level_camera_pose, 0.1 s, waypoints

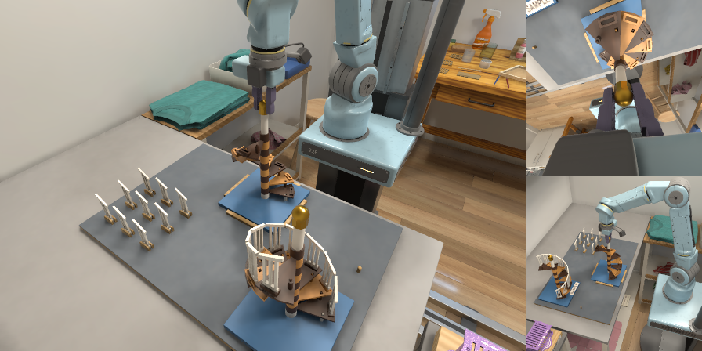R 7 281 563, 1 100 1, -77 0 64, 22. Base. Camera 566, -1 64 77, 100 1 0
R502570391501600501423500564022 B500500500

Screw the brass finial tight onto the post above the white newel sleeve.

R501570390501600502459499591000
